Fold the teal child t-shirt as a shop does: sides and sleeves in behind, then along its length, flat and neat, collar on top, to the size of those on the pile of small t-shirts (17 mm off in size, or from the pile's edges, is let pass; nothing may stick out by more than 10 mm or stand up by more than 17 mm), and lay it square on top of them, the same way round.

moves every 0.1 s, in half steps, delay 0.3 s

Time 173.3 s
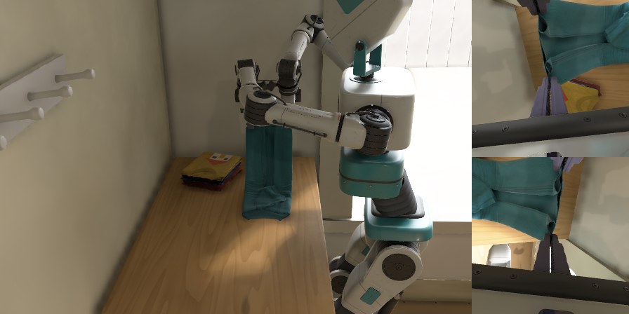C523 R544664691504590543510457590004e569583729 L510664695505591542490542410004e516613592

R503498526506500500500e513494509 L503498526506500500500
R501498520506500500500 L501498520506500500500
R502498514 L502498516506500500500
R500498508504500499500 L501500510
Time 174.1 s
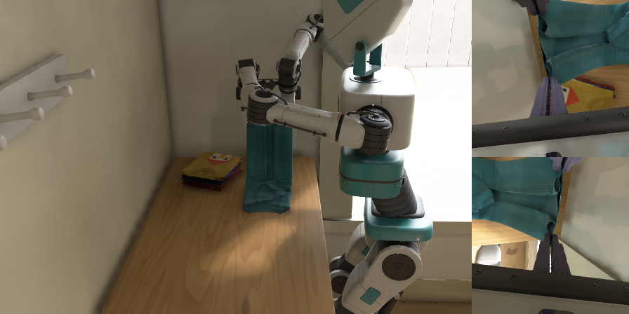C523 R545663700505588548510452587004e572583733 L511663703505588548491548413004e517614597

R497506474496500499500 L497506474496500499500
R497508468496500499500 L495508468496500501500
R496508464496500501500 L494508464496500501500
R494510464496500501500 L494508464496500499500
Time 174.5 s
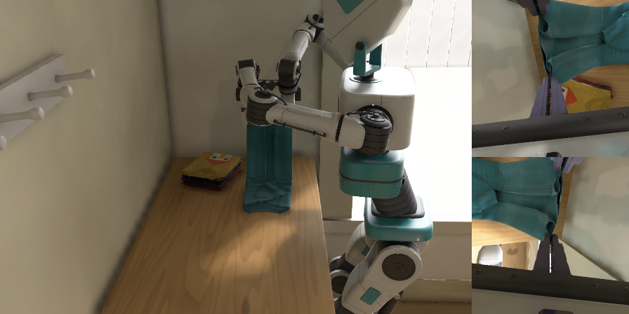C523 R545663697505588547510453588004e571583731 L511663701505588546491547412004e517614596

R495510466496500501500 L497510466496500499500
R497510468496500501500e486496479 L497512468496500499500
R498510469496500501500e488496478 L498510469496500501500
R496512470496500501500e485500481 L498512469496500501500
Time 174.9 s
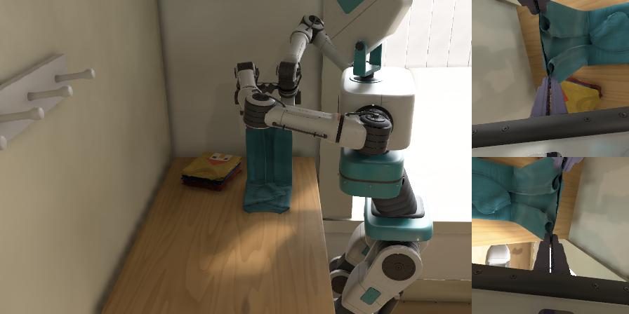C523 R544665690505590544510456589004e566583727 L510665693505590544491544411004e515614590

R496514470496500499500e482504480 L496512470
R496514470 L496514470498500499500
R496514470498500501500 L496516470496500499500
R496516470496500501500 L498518469
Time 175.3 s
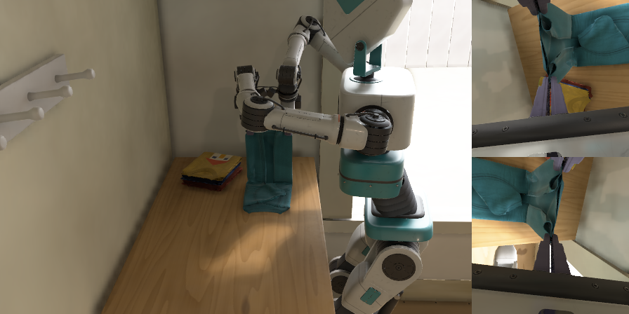C523 R543668683504591542510458590004e563583722 L509668686504591541491542410004e513614584

R498518469 L498518469498500501500
R498518469496500501500 L496518470498500501500
R496518470 L496518470496500501500
R497518472498500501500 L497518472
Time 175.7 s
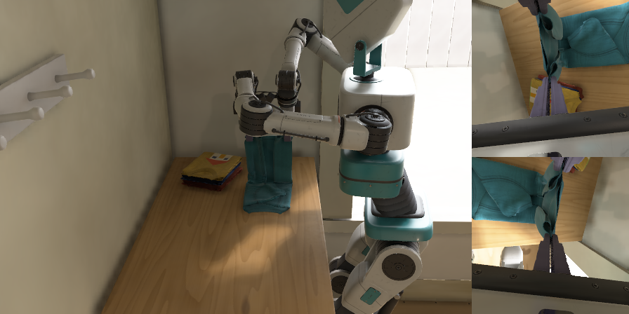C523 R542671676504592540510460591004e559584717 L508671679505592539491540409004e512615578

R497520474498500501500 L497518472498500499500
R497520474496500501500 L497520474498500499500
R497520474 L497522474
R497522474 L498522476496500501500
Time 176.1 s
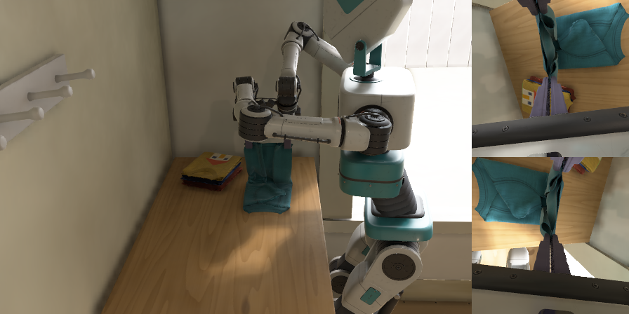C523 R542675669504592538510462592004e555587712 L507675673504593538491538408004e511617573

R498522476498500501500 L497522474
R496522478496500501500e490506480 L498522476
R497522480 L496522478498500501500
R497518482 L497518482
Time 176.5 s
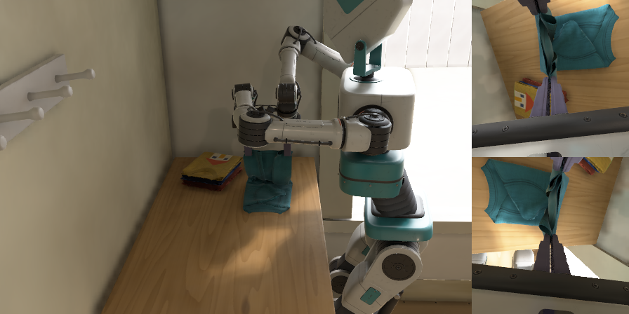C523 R541680663504593537510463592004e551589707 L507680667504593536491536407004e511619568

R498514486498500501500 L499514488
R499510490 L500510492
R500508494 L498506494498500501500
L499504496
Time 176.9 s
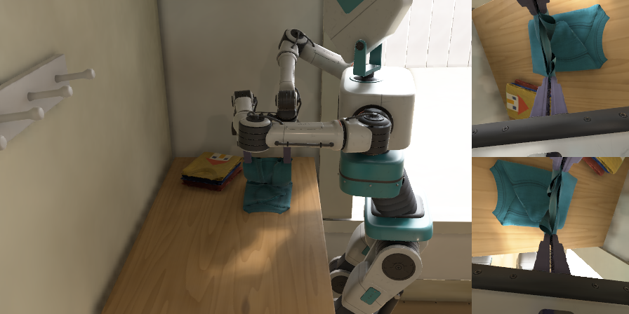C523 R540685659504594535510465593004e549591703 L506685662504594535491535407004e511621564

hold
hold
hold
hold
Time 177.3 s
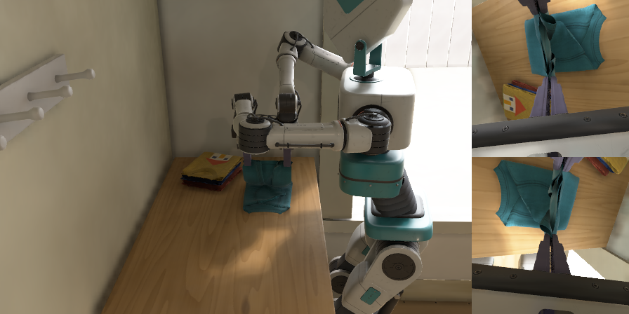C523 R540686657503594534511465593004e548592702 L506686661504594534490534407004e511622563

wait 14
R499502496 L499502496
R498506492 L500506492
R498512486 L498512486
R498516484 L497516482
R497520482 L497520480
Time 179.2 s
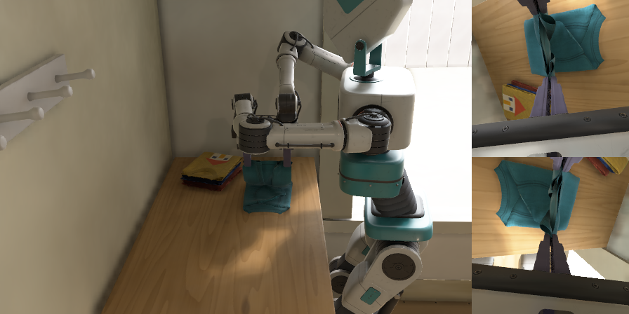C523 R540687657503594534511465593004e548592701 L506687660504594534490534407004e511622563

R499524480 L497522480e502502479
R496526478 L497524480
R497526480 L497526480
R497528482 L497528482
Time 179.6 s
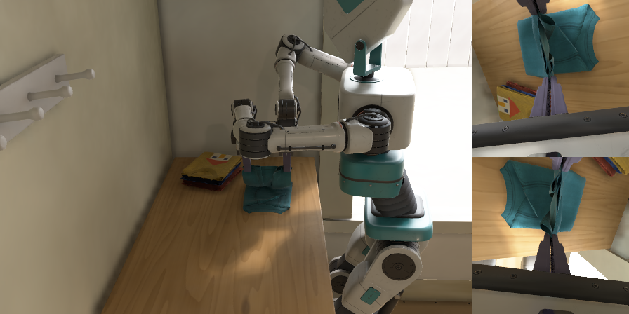C523 R540691653504594535510465593004e546595698 L505691656504594534490534407004e511623559

R496528485 L498530484
R498528484 L498530484
R498528484 L498530484
R498528484 L498528484502500499500
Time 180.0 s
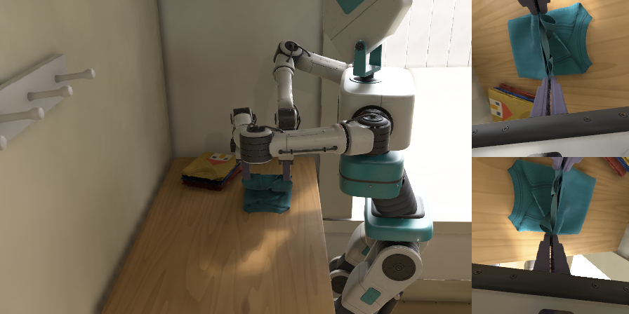C523 R539697649503594535511465593004e544599693 L505696652504594534490534407004e512625555

R498530484502500499500 L498528484504500499500
R498528484504500499500 L498528484
R498526486 L498526486502500499500
R497522490e498510476 L499522490502500499500
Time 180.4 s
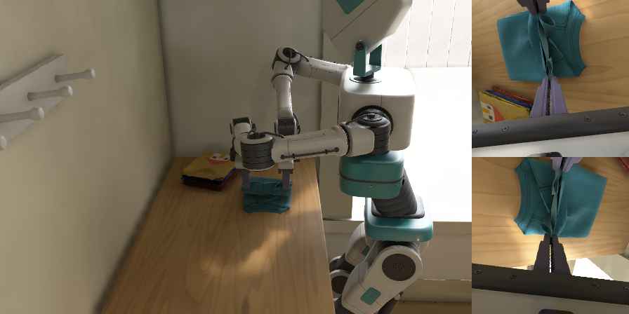C523 R538703645504594535511465593004e542603688 L504703649504594535491535407004e512629552

R498518492502500499500e499506480 L500518492
R500512494e498508486 L498512492502500499500
R501508496 L499508496
L499504498
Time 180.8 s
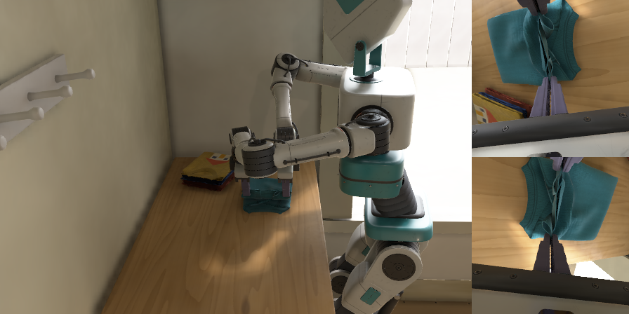C523 R538709642504593537510463592004e541607682 L504708646504593537491537408004e513632548

hold
hold
hold
hold
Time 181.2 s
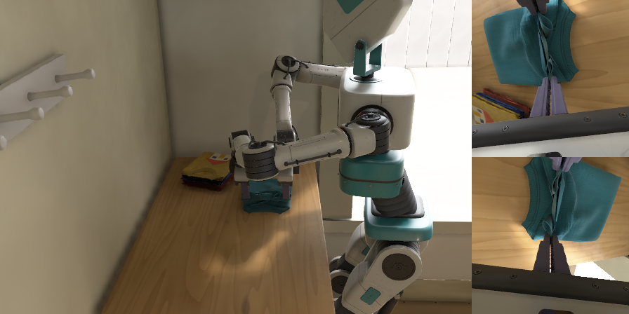C523 R538710642504593537510462592004e541609680 L504710645505593537491538408004e514633547

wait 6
R499502496 L499502498
R498504492 L500504494
R499506488e498514492 L499506490
R500508484e497522488 L498508486
R500508484e497522488 L498508486
R498506486e497522495 L499506488
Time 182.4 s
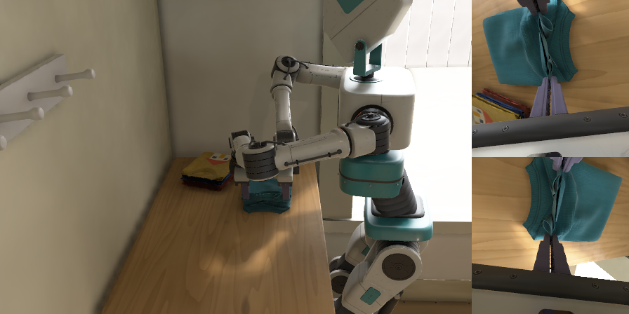C523 R538710641504593537510462592004e540609680 L504710644505593537491538408004e514633547

R497506488e498516492 L500506492
R498504492e500506492 L500504494
Re499504498 L499502496
hold
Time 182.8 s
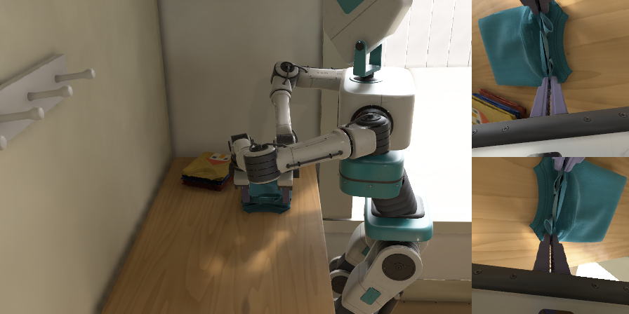C523 R538712637504593537510462592004e540614678 L503712642505593538491538408004e515634544

hold
hold
hold
R502494506 L501494504
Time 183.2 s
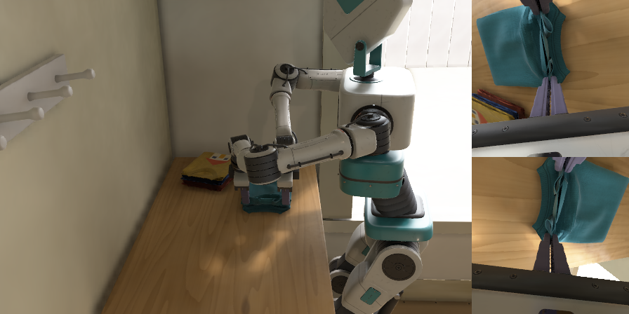C523 R537713636504593537510462592004e540615677 L503712641505593537491538408004e515634543

R503488512 L501488510498500501500
R503482518498500501500 L503480518496500501500
R504476524496500501500 L502474524496500501500
R504468530496500501500 L502468531496500501500
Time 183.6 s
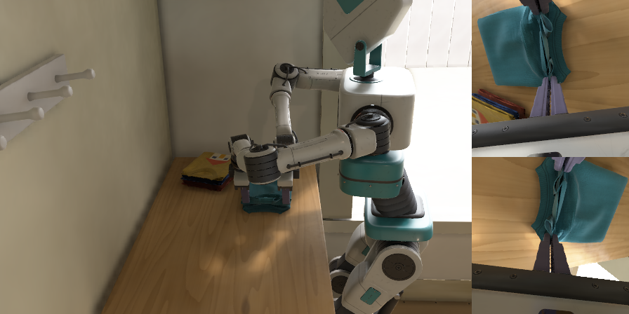C523 R538712637504593537510463592004e540614678 L503712641505593537491538408004e515634544

R505464534496500499500 L503464534494500502500
R506462536496500499500 L503462534494500502500
R506462538496500499500 L503462534496500499500
R506462536496500499500 L504462536496500499500
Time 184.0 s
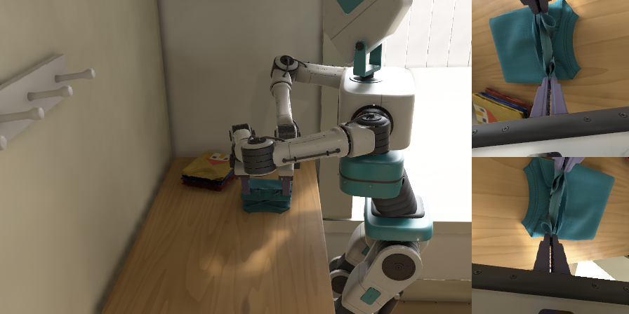C523 R538706643503594534510465593004e540610685 L504706647504594534490534407004e513631549

R506464536496500499500 L504462536494500502500
R506464536496500501500 L503462534494500502500
R507462535496500501500 L505464534496500501500
R507462535496500499500 L504462536496500501500
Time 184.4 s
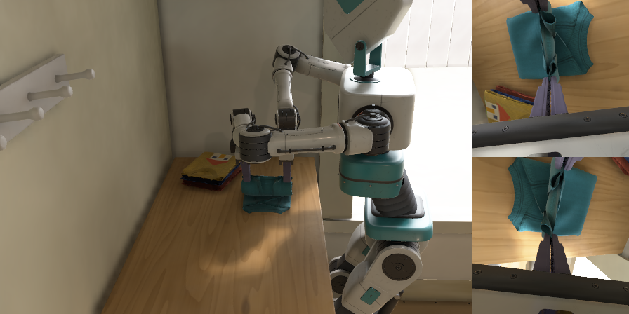C523 R540697651503595530510469595004e543603698 L505697655504595530490531405004e511626559

R506462538496500499500 L504462536496500501500
R507464540e530476548 L504464538496500501500
R506466538498500501500e531478545 L504466538496500501500
R506468538496500499500e533482547 L506466538496500501500
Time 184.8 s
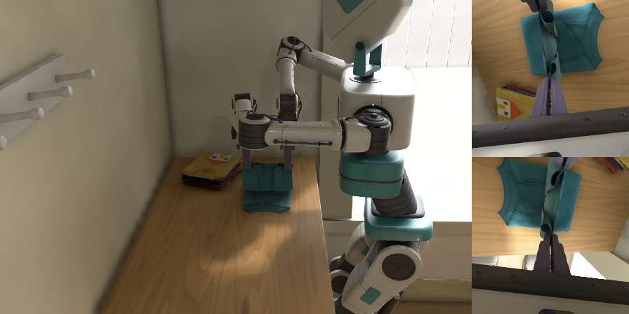C523 R541689659503596527510473596004e548598709 L506688663503596527490527404004e511621569

R507468540e534486549 L504468538
R507470542498502501500 L505470540498500501500
R505470542498502501500 L505472542498500499500
R505472542 L505474540498500501500
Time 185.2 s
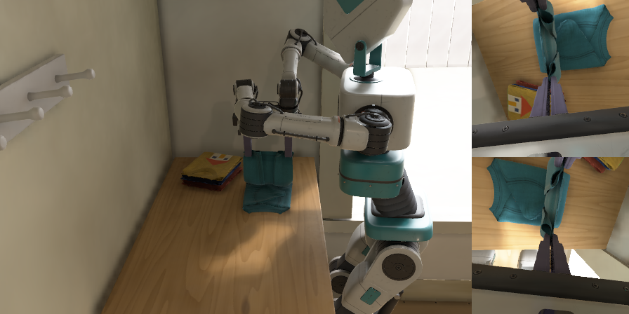C523 R542681668503597524510476597004e555594721 L507681671503597524490524403004e512617579

R504476538 L506474538498500501500
R505480532500500500500 L505478532498500501500
R505482526498500501500 L503484526
R503488520 L501490518499500502500
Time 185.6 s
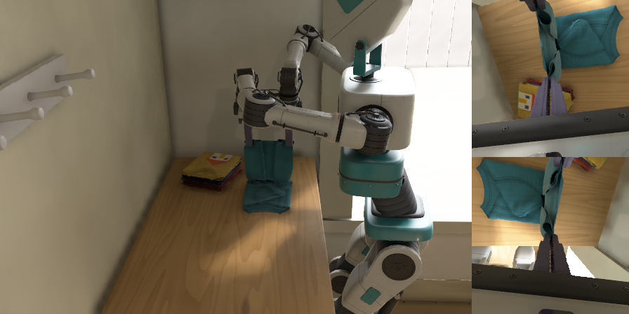C523 R544675677502597522511478597004e563592731 L508675680503597522490522403004e515613590

R502494514 L501492512
L502496506
hold
hold
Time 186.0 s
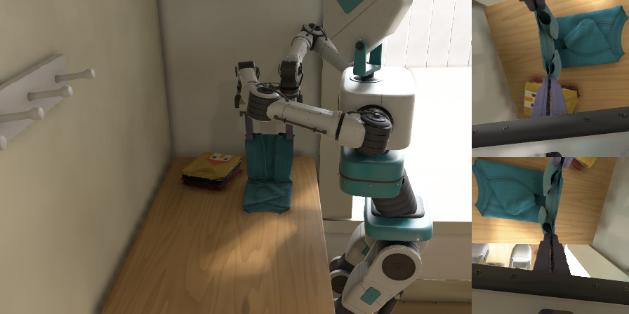C523 R544671682502598521511479597004e569592737 L509671686502598521490521403004e518611597

hold
L498500501499500498500
hold
hold
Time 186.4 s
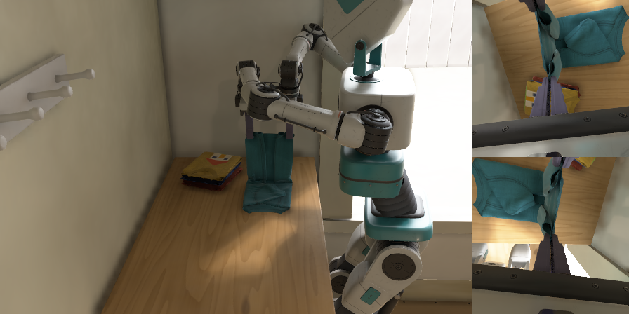C523 R544671683502598522511478597004e570592737 L509671686502598521490521403004e518611598

hold
hold
R501506502 L501506502
R501512504 L501512504
R502516506 L502518506
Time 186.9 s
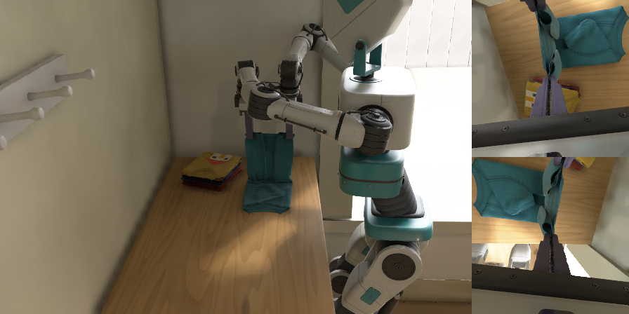C523 R544671683502598522511478597004e570592737 L509671686503598521490521403004e518611598

R501520502 L499520502
R498518492e492502494 L498518492
R497514480e485496483 L497516480
R495510466e474496474 L495512466
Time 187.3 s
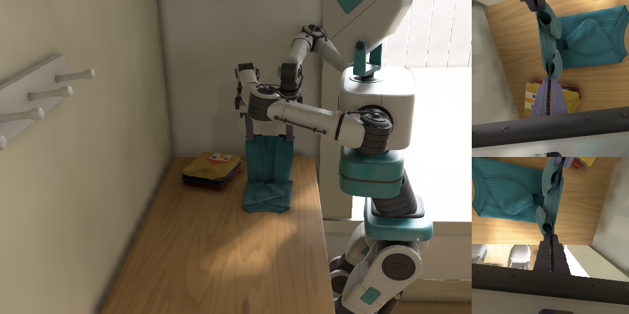C523 R545674684502598522511478597004e569593738 L509674687503598521490521403004e518612599

R495510460e469498469 L495510460
R495512460e471498469 L496510462
R494514464 L497512466
R495514468 L495516468500500500500
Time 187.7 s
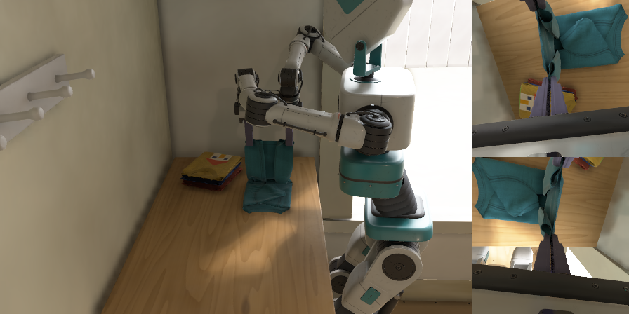C523 R544677678502598522511478597004e566593734 L508677682503598521490521403004e516614594

R496516470 L495518468
R496520470 L496520470
R497522472 L497522472
R497522472500500500500 L497522472500500500500
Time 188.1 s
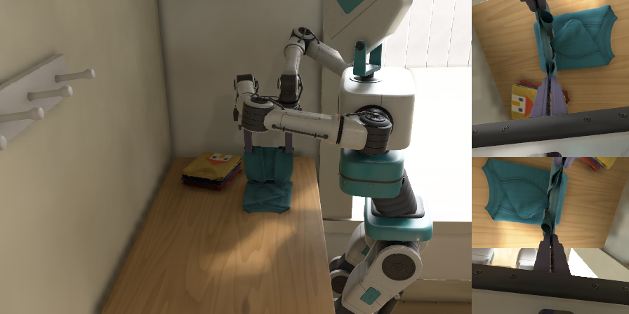C523 R543680671502598522511478597004e559594727 L507680674503598521490522403004e513615586

R497524472 L495522472
R497524472 L495524472
R497522474500500500500 L497524474502500499500
R497522474502500499500 L497524474
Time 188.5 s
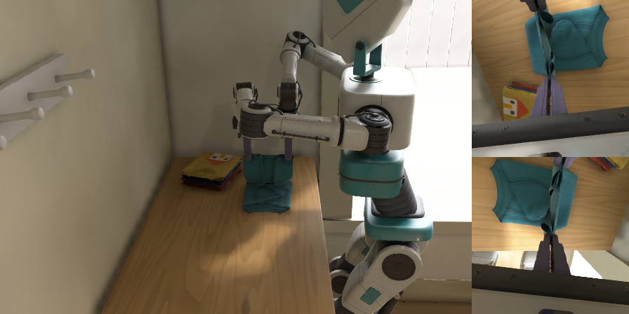C523 R542685664503597522511478597004e554596720 L506685668503598522490522403004e512617579

R497524472 L497524474502500499500
R495526474502500501500e483508461 L497524474502500499500
R496524476504500501500 L496524476504500499500
R495524474 L496526476e500510469
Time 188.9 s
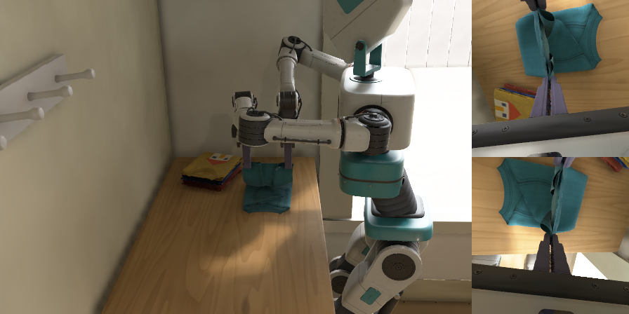C523 R541690658503597523511476597004e549599713 L506690662503597523490523403004e511620572

R497526474502500499500 L496526476502500499500e500510471
R498528478502500499500 L496526476502500499500e502510468
R496526478502500499500 L496528476504500499500
R496526476504500501500 L498526478504500501500
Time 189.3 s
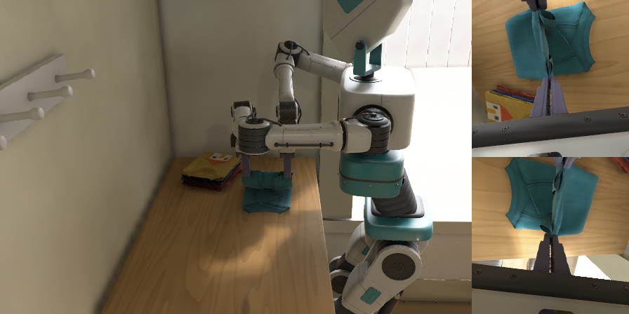C523 R540696652503597526511474596004e545601705 L505696656503597525490526404004e511623565

R496526476506498500500 L498526478506500500500
R498528478506498500500 L498528476508500498500
R496528478506500500500 L496528478508500498500
R496526478506500500500 L497528480506500500500
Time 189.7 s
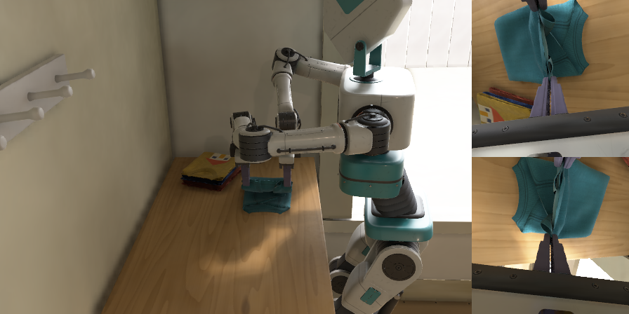C523 R539702647503596529511471595004e542605697 L504702651503596529490529405004e511626559

R497524482506500498500 L497524482506500500500
R498522486506500498500 L500522485506500498500
R499518488504500501500 L499518488504500499500
R497512490502500501500 L499512490502500501500
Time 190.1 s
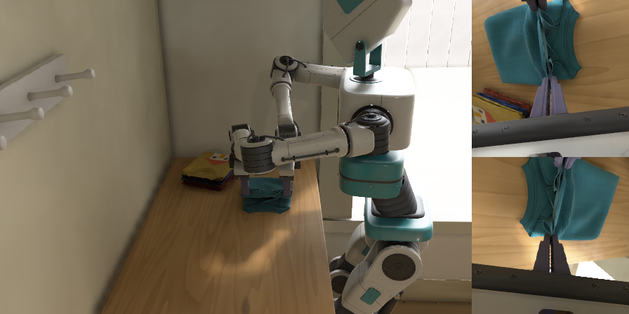C523 R539708642503594534510466593004e540610687 L503708646504594534490534407004e512631551

R498508494502500499500 L498506494502500501500
L499504498
hold
R500500500
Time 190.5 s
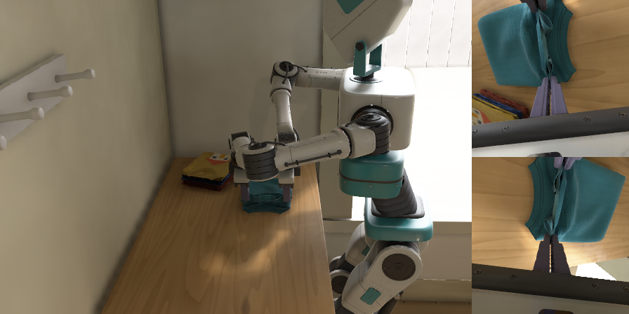C523 R538712640504593537510463592004e540614682 L503712644504593537490537408004e514634547

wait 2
R499504498502500499500 L501504498502500499500
R499508496504500499500 L501508496504500499500
R498510494506500500500 L500510494506500498500
R497508495e499518488 L501508496
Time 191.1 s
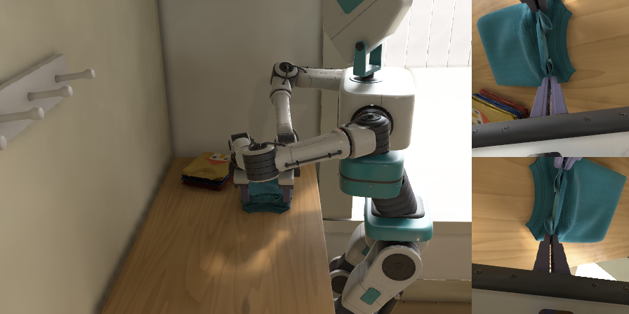C523 R538712640504593538510462592004e539614681 L503712644504593537490538408004e514634546

R499506496502500499500 L501506498502500499500
R500502500
hold
hold
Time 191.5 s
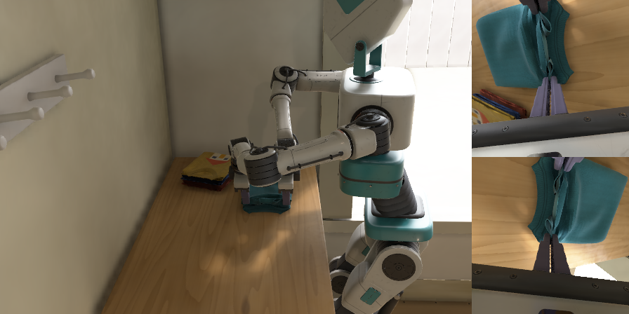C523 R538714639504591541510459591004e539617678 L503714643505591540490541409004e515636544

hold
R500500500500500500528 L500500500500500500528
hold
hold
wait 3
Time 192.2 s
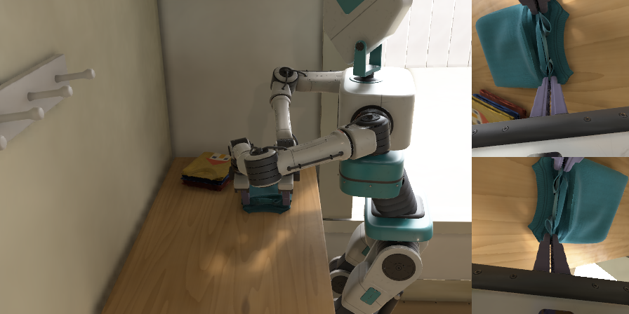C523 R538714639504591541510459591011e539618678 L503714643505591540490541409004e515636544

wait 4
R499500498 L499500498
R499500496498500501500 L499498496498500501500
R499496496496500501500 L501496496
R498494494496500501500 L501494496496500501500
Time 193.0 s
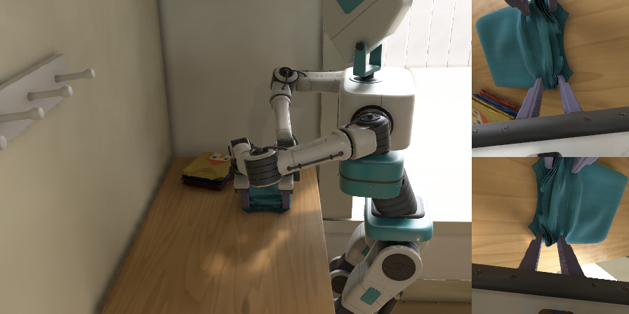C523 R538714639504591541510459591032e539618678 L503714643505591540490541409032e515636544

R498490492496500499500 L500490492494498502500
R498486492494500500500 L500486492492500500500
R500478492490500501500 L500480492490500501500
R500472492488500501500 L500472494488500501500
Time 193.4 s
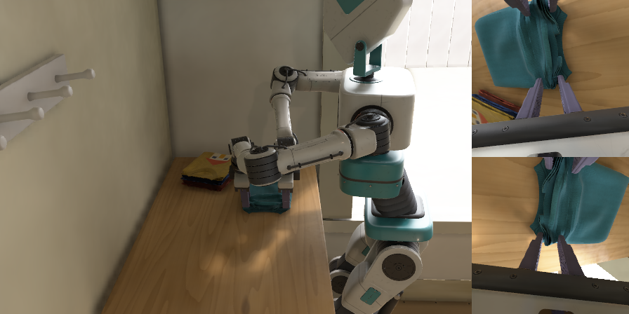C523 R538713638504592538510461592032e539617678 L503713642504592538490538408032e515635544

R500466492486500502500 L500464494486500502500
R500460492486500502500 L498460494486500502500
R501462496488500501500 L500462492486504502500
R500468500488500501500 L501466487486510502500
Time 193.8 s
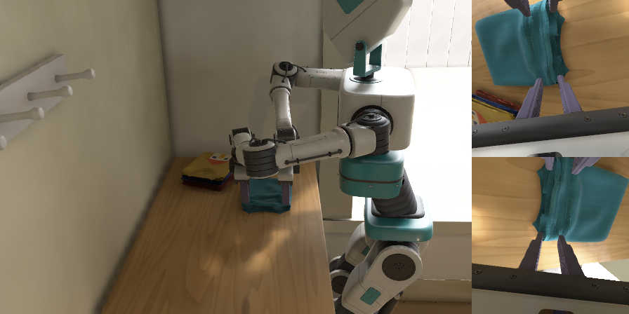C523 R537708636503595531510469595032e539614683 L504708640503595531490531405032e514631546

R498472507490502501500 L498470478486516504500
R495472514490502501500 L497472468486520504500
R495474518492500500500 L496472455488524503500e505474486
R492476523492500500500 L496474447488524503500e507474479
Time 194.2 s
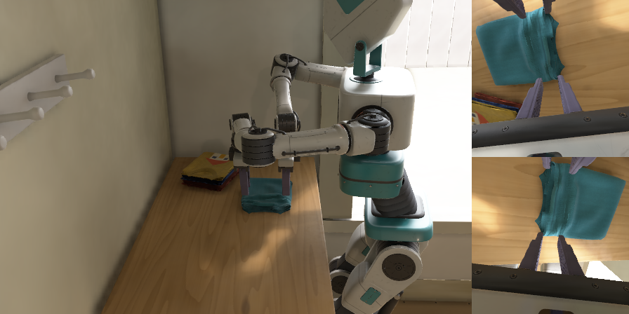C523 R537700635502598521511479597032e540609691 L503700637503598520485520403032e513625550

R490478525492500500500 L498478440486524504500e508480477
R491482529492500500500 L498480440486524504500e510482475
R489486530492502500500 L496482441486524504500
R488490526492502502500 L497486445486524504500
